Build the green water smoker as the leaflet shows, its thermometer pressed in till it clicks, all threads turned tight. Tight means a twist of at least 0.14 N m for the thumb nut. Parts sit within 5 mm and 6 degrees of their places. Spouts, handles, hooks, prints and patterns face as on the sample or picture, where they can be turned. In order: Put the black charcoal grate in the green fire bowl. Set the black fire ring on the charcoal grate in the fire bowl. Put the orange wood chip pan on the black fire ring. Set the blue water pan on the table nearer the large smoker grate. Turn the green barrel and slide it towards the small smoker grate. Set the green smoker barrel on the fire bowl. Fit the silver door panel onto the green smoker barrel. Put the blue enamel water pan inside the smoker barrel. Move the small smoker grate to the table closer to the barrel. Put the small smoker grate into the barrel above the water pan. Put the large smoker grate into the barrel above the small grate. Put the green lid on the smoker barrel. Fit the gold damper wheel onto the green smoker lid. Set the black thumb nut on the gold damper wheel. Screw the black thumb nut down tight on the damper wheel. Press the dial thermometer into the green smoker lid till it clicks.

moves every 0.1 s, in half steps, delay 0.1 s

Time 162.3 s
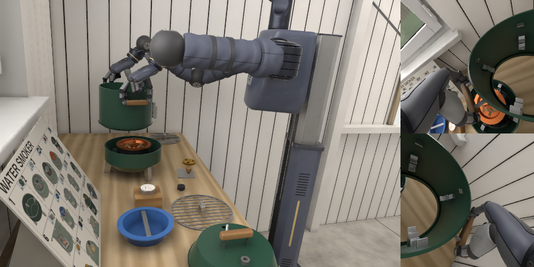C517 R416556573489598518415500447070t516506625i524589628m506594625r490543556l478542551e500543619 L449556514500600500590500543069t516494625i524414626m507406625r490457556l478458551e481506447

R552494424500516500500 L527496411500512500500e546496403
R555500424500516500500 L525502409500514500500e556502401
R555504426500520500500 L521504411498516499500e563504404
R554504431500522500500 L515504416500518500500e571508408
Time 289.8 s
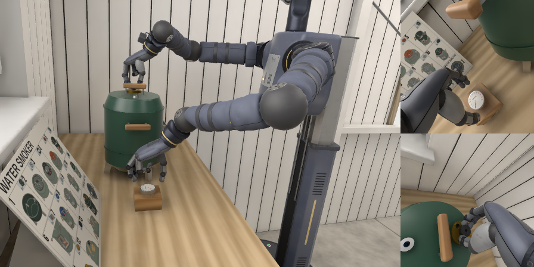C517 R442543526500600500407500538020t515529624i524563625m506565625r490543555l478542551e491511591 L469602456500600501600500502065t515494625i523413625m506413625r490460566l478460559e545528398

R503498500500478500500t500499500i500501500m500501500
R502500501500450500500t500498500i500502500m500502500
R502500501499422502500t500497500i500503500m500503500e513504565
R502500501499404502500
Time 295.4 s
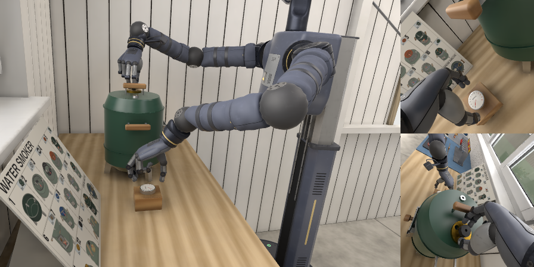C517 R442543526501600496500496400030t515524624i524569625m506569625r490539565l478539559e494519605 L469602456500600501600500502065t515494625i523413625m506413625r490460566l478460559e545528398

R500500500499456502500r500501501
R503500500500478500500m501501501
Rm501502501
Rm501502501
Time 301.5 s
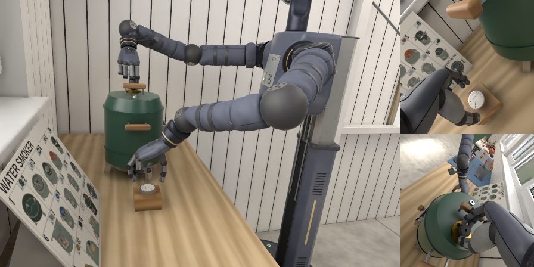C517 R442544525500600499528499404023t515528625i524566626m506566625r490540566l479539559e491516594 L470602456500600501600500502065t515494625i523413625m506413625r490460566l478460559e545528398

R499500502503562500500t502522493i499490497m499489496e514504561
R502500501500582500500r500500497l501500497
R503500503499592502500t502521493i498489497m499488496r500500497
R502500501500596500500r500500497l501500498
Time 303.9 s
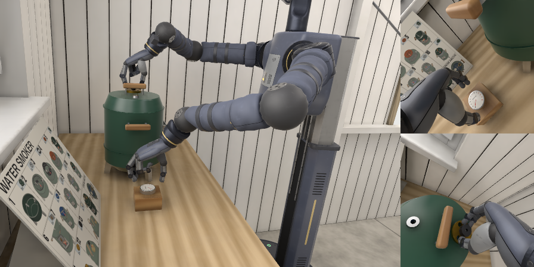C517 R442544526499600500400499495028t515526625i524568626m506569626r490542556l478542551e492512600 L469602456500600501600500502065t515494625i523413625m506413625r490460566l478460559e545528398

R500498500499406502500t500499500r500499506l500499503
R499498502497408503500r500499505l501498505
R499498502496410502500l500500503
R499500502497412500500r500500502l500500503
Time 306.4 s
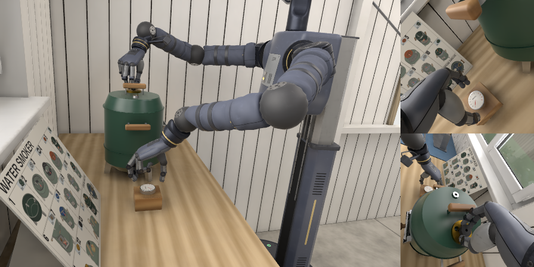C517 R442544526500600500461500408019t514530624i525563625m506564625r491540560l479540554e495516609 L469602456500600501600500502065t515494625i523413625m506413625r490460566l478460559e545528398

R501502498500570500500
R501502498498568499500
R501504498498568499500t504528489r499501499l500501499
R500506497501570498500
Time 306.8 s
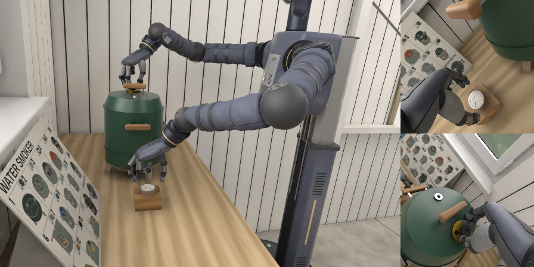C517 R442544526500600500421499439019t513530624i525563625m506565625r491541557l479540553e496513612 L470602456500600501600500502065t515494625i523413625m506413625r490460566l478460559e545528398

R498506499501570498500
R500506500501570498500t508527490m499485494r500501499l500501499e486484463
R499506502500560500500
R499506502501534498500t512527490i497489496m499483493r500502499
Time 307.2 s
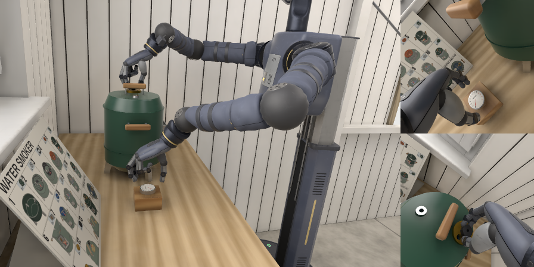C517 R442544525499600500401499485018t508531623i525561625m506566625r490542556l478541551e494510606 L470602456500600501600500502065t515494625i523413625m506413625r490460566l478460559e545528398

hold
Rt514527489
hold
R500504503500508497500t515527489i497489496
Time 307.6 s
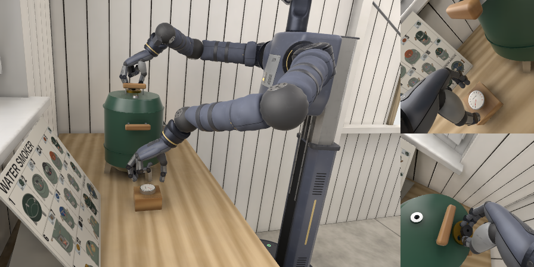C517 R442544525499600500400499494017t508531623i525560624m506566625r490543556l478542551e493509603 L470602456500600501600500502065t515494625i523413625m506413625r490460566l478460559e545528398

R500504503500524497500
R499504502501536498500
R500504503501542498500
R500504503501538498500t514527489
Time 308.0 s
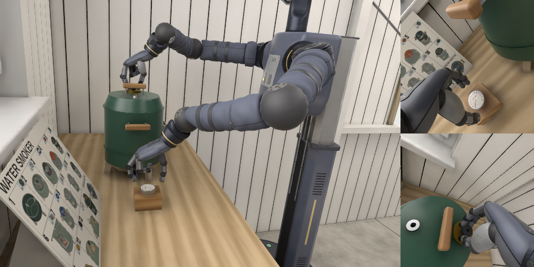C517 R442544525499600500401499513017t511531623i525561625m506566625r490543556l478542551e492509599 L470602456500600501600500502065t515494625i523413625m506413625r490460566l478460559e545528398

R500504503500522497500
hold
hold
R500502503501490498500t509517495i497493498m500489496 L499518502t500496500i500505500m500505500
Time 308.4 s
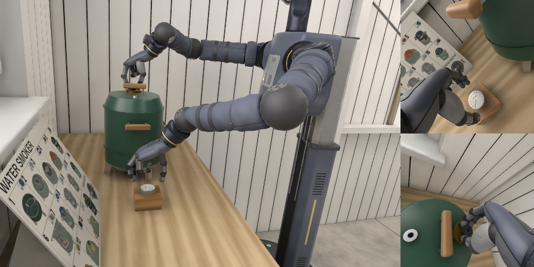C517 R442544525499600500403499525017t511531623i525560624m506566625r490543556l478542551e491509595 L469602456500600501600500502065t515494625i523413625m506413625r490460566l478460559e545528398

R500500503501478498500t501503500i499499500m500498500 L499538502
R500500503500474497500t500499500i500501500m500501500 L500542503t500496500i500505500m500505500
R500496503500476497500t500498500i501502500m500502500 L499534502t500496500i500505500m500505500
R500490503500482500500t500498499i500503499m500504499 L500518500i500505500m500505500
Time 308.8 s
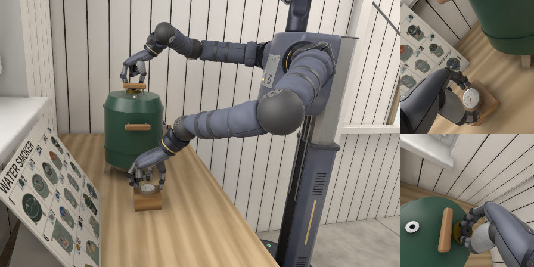C517 R442544525500600500400500510021t511529624i525562625m506568625r490543556l478542551e492509598 L469609456500600501600500502056t515490625i523419625m506419625r490460566l478460559e545531399

R502484501500488500500t500496500i500505500m500504500r500499501l500499501 Lt500496500i500505500m500505500
R501478498500492500500t502496500i499505500m500502500r500499502l500500503e502484507 Lt500496500i500505500m500505500
R500478500500494500500t503497501i499504501m500499501r500498506l500499503 Lt500496500i500505500m500505500
R500482500m500498500r500499504l501498506 Lt500495500i500505500m500505500
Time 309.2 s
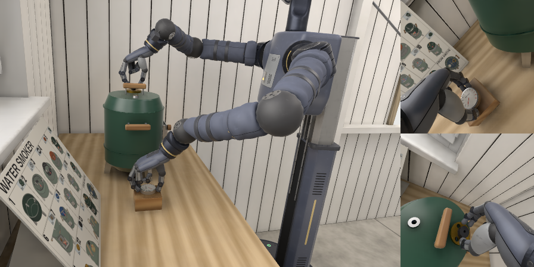C517 R442541525500600500400500501030t512524624i525568625m506571625r490542558l478541553e492508601 L469610456500600501600500502045t515485625i523425625m506425626r490460566l478460559e545532400

R500488500r500497504 Lt500499500i500501500m500501500
Rt501501500r500498504l500500503 Lt501482496i499507498m500508497r500499499l501500499
Rl500500502 Lt503465490i499515496m499515494r500500497l500500497
Lt504456483i498522493m499521491l501500497
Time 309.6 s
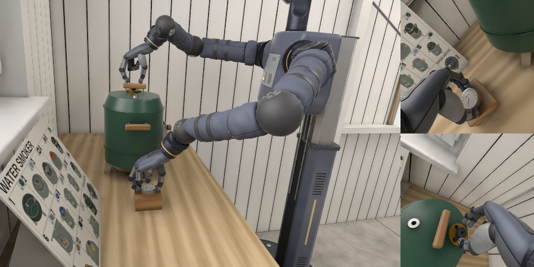C517 R442538525500600500400500500031t514524624i524569625m506569625r490539564l478540558e492506601 L469610456500600501600500502041t515483624i523427625m506427625r490460565l479460559e544532400

Rr500501501 Lt504458484r500500497
Rr500501501 Lt504457483i497524493m499523491r500500497l501499498
Rr500501501 Ll500500498
Lr500500497l500500498
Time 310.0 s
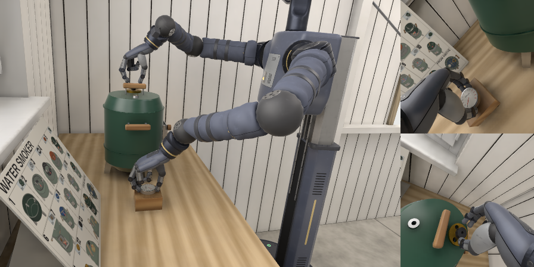C517 R442539525500600500400500500030t514524624i524569625m506569625r490540565l478539559e492506601 L469610456500600501600500502039t515481624i524427625m505427625r490460561l479460555e544532400

hold
L500496500r500499497l500499498
L500478500
R502494501 L500458500
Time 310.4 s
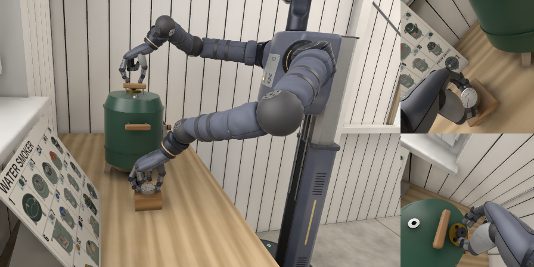C517 R442539525500600500400500500030t514524624i524569625m506569625r490540566l478539559e492506601 L469609456500600501600500502039t515481624i523427625m505427625r490459558l479459552e545531400

R500472503 L500446500r499499499l500499498
R499448507 L500440500
R492434532 L500424500e503466490
R483432564 L500408503t504457483r500498499e502456488
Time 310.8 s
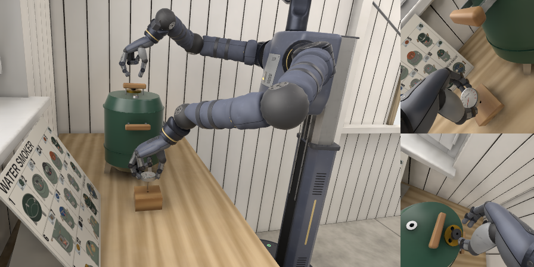C517 R442531526500600500400500500030t514524624i524569625m506569625r490540566l478539559e493504601 L469598456500600501600500502039t515481624i523427625m505427625r490459557l478458551e546527398

R477450590 L499398504
R473474602e527492568 L497392510
R471492598 L495390512
R473502586 L493392515500498500500
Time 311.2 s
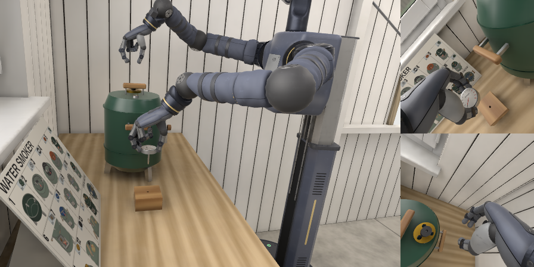C517 R436522546500600500400500500030t514524624i524569625m506569625r490540566l478539559e497500612 L469575457499600501600501502039t515481624i523427625m505427625r490457556l478458551e546518396

R478508565 L489396522
R484508544e506506515 L483398533e462460521
R492506522e507502514 L479404545500498497500e451454532
L473410555
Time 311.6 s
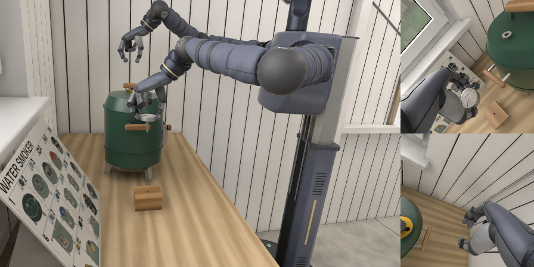C517 R432523558500600500400500500030t514524624i524569625m506569625r490540566l478539559e500502621 L466552463500600501600500503039t515481624i523427625m505427625r490457556l478458551e541510398

L470420568500498500500
L466430576500498500500
L463442583500498500500
L460452589500498500500
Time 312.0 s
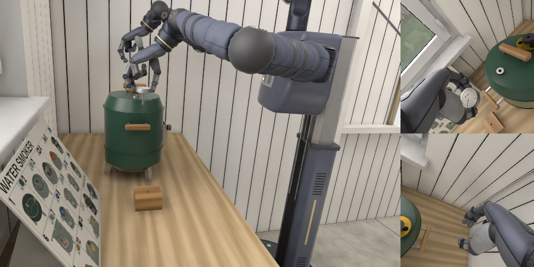C517 R432524558500600500400500500030t514524624i524569625m506569625r490540566l478539559e501502621 L459535478501600501600499505039t515481624i523427625m505427625r490457556l478458551e527502409

L463470586e443476575
L466488579500498500500e453478573
L476506558e468496551
L484516536e480504533
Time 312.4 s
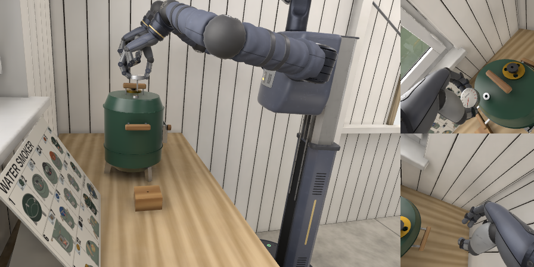C517 R432524559500600500400500500030t514524624i524569625m506569625r490540566l478539559e501502621 L451530496501600501600499506039t515481624i523427625m505427625r490457556l478458551e514497425

R501498498 L493514515e491506514
hold
hold
hold
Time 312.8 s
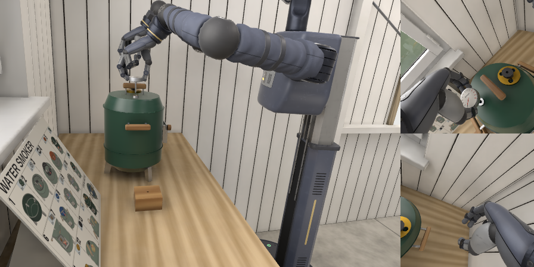C517 R432523558500600500400500500030t514524624i524569625m506569625r490540566l478539559e501501621 L449533499501600501600499506039t515481624i523427625m505427625r490457556l478458551e511497429

hold
L500504500
L502508501500498500500
L502512501
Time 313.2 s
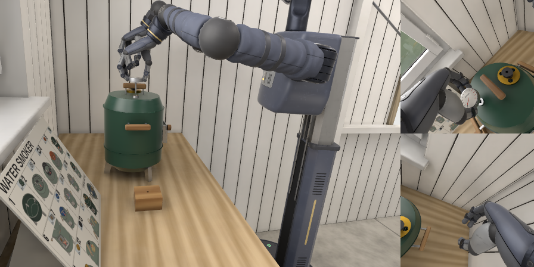C517 R432524559500600500400500500030t514524624i524569625m506569625r490540566l478539559e501502621 L449533499501600501600499506039t515481624i523427625m505427625r490457556l478458551e511498429

L502512501
L500510500
L500510500
L500510500
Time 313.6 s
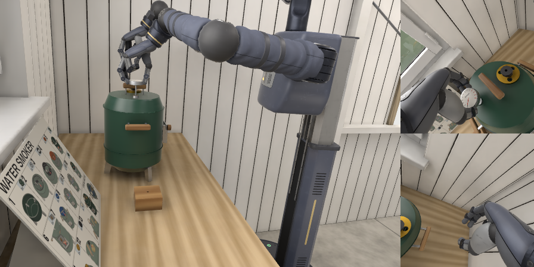C517 R432524559500600500400500500030t514524624i524569625m506569625r490540566l478539559e501502621 L449536499501600501600499507039t515481624i523427625m505427625r490457556l478458551e511499429

hold
hold
hold
L502510501
L500520500
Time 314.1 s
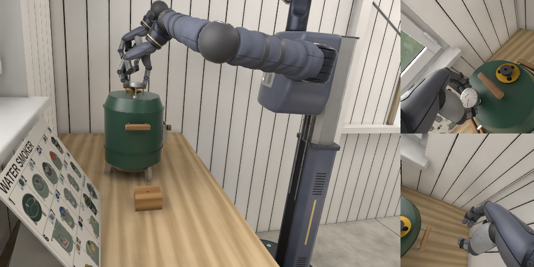C517 R432524559500600500400500500030t514524624i524569625m506569625r490540566l478539559e501502621 L449537499501600501600499507039t515481624i523427625m505427625r490457556l478458551e511500429

R500500500 L500524500
L501528498
L501534498
L501534498
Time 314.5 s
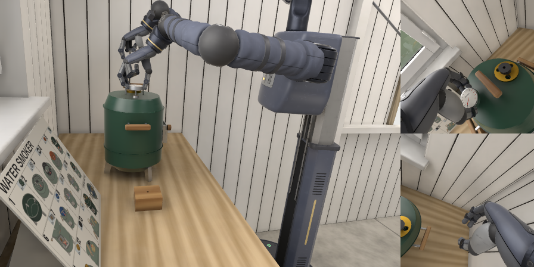C517 R432523559500600500400500500030t514524624i524569625m506569625r490540566l478539559e501502621 L449540500500600501600500507039t515481624i523427625m505428625r490457556l478458551e511502429

L500542497t503457483i497525492m501522492
L500548497t505456483i498523493
L498542499
hold
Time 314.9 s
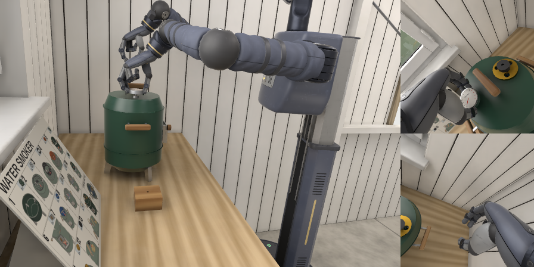C517 R432523559500600500400500500030t514524624i524569625m506569625r490540566l478539559e501502621 L449544500499600501600500507039t514481624i523428625m506427625r490457556l478458550e511504429

hold
hold
L501516498
L501508498
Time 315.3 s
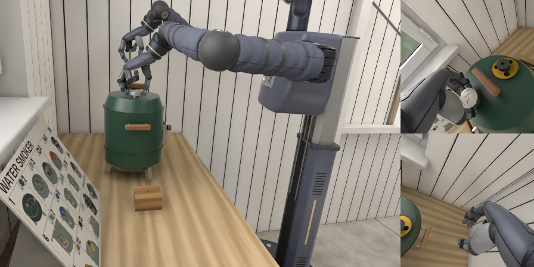C517 R432523559500600500400500500030t514524624i524569625m506569625r490540566l478539559e501502621 L449545500500600501600500507039t514482624i525428625m507427625r490457556l478458551e511504429

L500504500498500499500
L501500498
L503498500
L504496498500498500500
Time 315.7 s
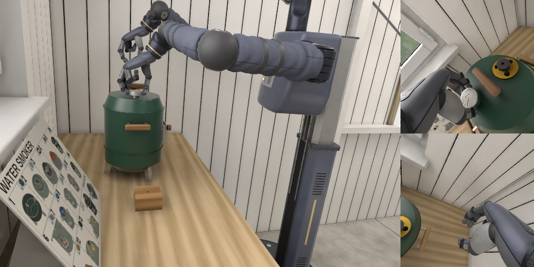C517 R432524559500600500400500500030t514524624i524569625m506569625r490540566l478539559e501502621 L449544500500600501600500507039t514482624i525428625m507427625r490457556l478458551e511504429

hold
L504494498500498500500
L503496497500498500500
L501496498
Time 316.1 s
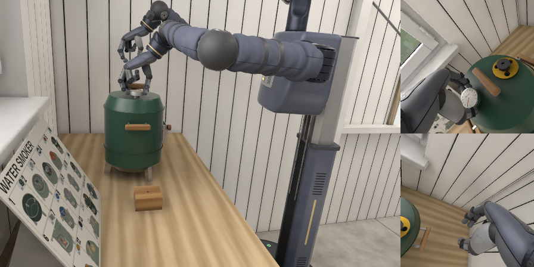C517 R432524559500600500400500500030t514524624i524569625m506569625r490540566l478539559e501502621 L450544499501600501600499508039t514482624i525428625m507427625r490457556l478458550e511504429

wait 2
Lt502476495i498512498m499512497
Lt501500500i500501500m500501500
L500494500t500501500i500499500m500499500
L502490501t500502500i500497500m500497500
L503472500t500502500i500496500m500496500e500478503
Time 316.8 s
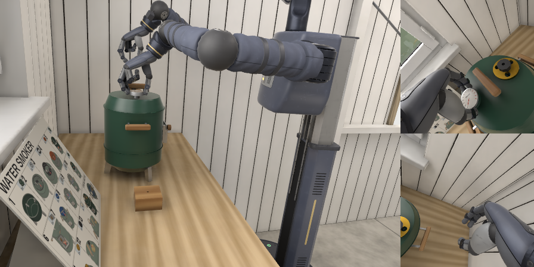C517 R432524559500600500400500500030t514524624i524569625m506569625r490540566l478539559e501502621 L450544499500600501600500509043t515485624i525427625m507426626r490457556l478458550e511504429

L507450495t500507500i500493500m500493500r500501502l500501501
L523436478500498500500t500511500i499488500m500488500r500503503l501502505
L546434457t500508500i499491500m500491500r500501505l500501504
L564448438500498500500t501503500r500501503l501502504
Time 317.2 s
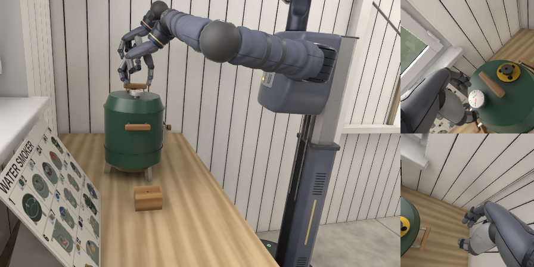C517 R432524559500600500400500500030t514524624i524569625m506569625r490540566l478539559e501502621 L452534497500600501600500509058t514491625i525418625m507417626r490459558l478460552e513498427

L574466429500496500500r500500502l501501504
L574484432r500500502l501501504e557492433
L568498442498498499500t500499500r500500502l500500503
L553504458498498499500r500500502
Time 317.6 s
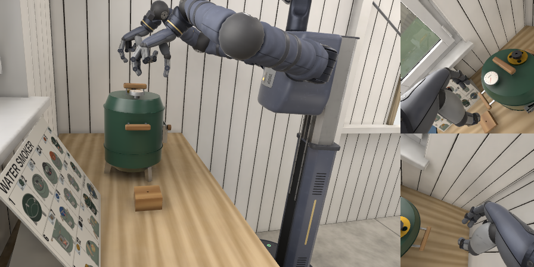C517 R432524558500600500400500500030t514524624i524569625m506569625r490540566l478539559e501502621 L467526483499600501599501512066t515494624i524413625m507413626r490459562l479461558e524496413

L535506470r500500502
L518504484r500500502
Lr500500502
hold
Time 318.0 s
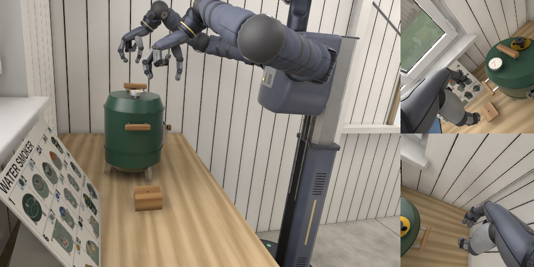C517 R432524559500600500400500500030t514524624i524569625m506569625r490540566l478539559e501502621 L476527477499600500599501512066t515494624i524413625m507413626r490459565l478461559e531497406

hold
hold
hold
hold
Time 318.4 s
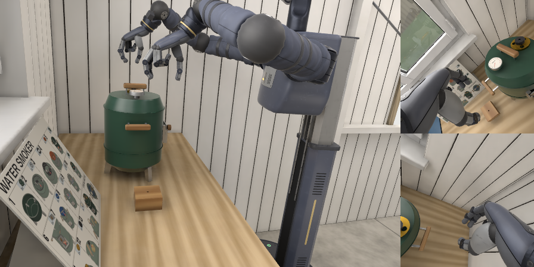C517 R432524559500600500400500500030t514524624i524569625m506569625r490540566l478539559e501502621 L475527477500600500599500512066t515494624i524413625m507413626r490459566l478461559e531496406

hold
hold
hold
hold
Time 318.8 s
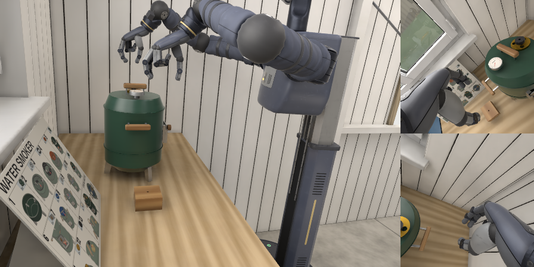C517 R432524559500600500400500500030t514524624i524569625m506569625r490540566l478539559e501502621 L475527477500600500599500512066t515494624i524413625m507413626r490459566l478461559e531496406

hold
hold
hold
hold
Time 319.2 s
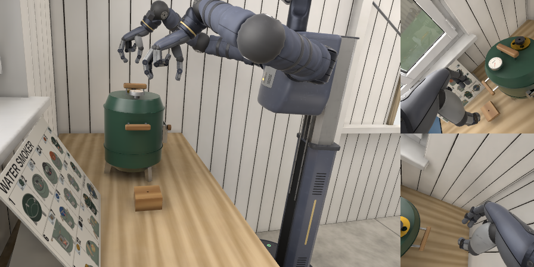C517 R432524559500600500400500500030t514524624i524569625m506569625r490540566l478539559e501502621 L475527477500600500599500512066t515494624i524413625m507413626r490459566l478461559e531496406

done
